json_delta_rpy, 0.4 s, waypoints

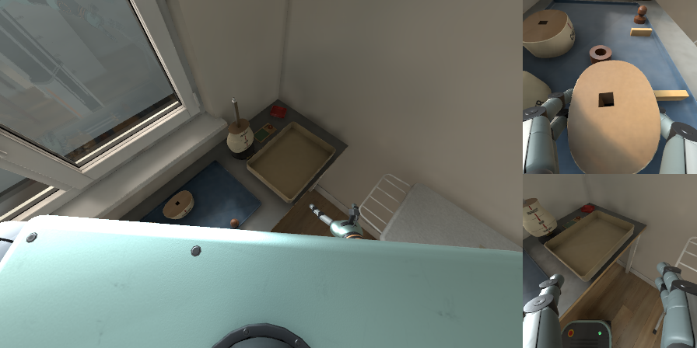R 301 -240 273, 77 3 -63, 3 -100 -1, 126, tips 0 -75 146, 12 74 147, -12 74 147. L 94 448 34, 56 -52 -64, -69 -73 0, 84, tips 0 51 146, 12 -53 147, -12 -47 147. Base. Head 4 64. Camera 112 6 897, 44 3 -90, 7 -100 0

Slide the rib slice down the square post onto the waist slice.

{"right": {"position": {"x": -0.2, "y": -0.1, "z": 0.1}, "rotation": {"roll": 0.0, "pitch": -0.1, "yaw": 0.0}, "thumb": {"thumb_x": 0.0, "thumb_y": 0.1, "thumb_z": 0.0}, "index": {"index_x": 0.0, "index_y": -0.1, "index_z": 0.0}, "middle": {"middle_x": 0.0, "middle_y": -0.1, "middle_z": 0.0}}, "left": {"position": {"x": -0.4, "y": 1.5, "z": 40.6}, "grip": 0.55, "thumb": {"thumb_x": 0.0, "thumb_y": -29.0, "thumb_z": -3.3}, "index": {"index_x": 0.0, "index_y": 31.0, "index_z": -2.9}, "middle": {"middle_x": 0.0, "middle_y": 27.9, "middle_z": -4.0}}, "base": {"forward": -0.1, "left": 0.1, "turn_left": 0.0}}
